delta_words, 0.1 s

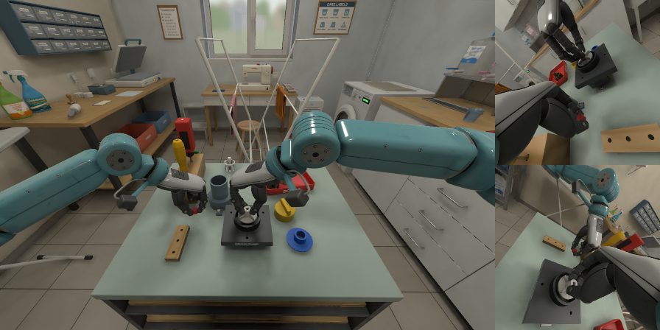R 0 319 280, -1 100 1, -91 -1 42, 7, tips 15 34 124, 24 56 125, 6 57 125. L -141 370 319, 0 100 0, -91 0 -42, 2, tips 16 -35 124, 17 -58 125, 6 -45 62. Base. Head 0 35. Camera 1284, 0 57 82, 100 0 0

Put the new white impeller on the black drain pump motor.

R down 15 close 7t501511497i499494498m500494497 L right 0 close 2t502485495i501514495m500500501 B500500500
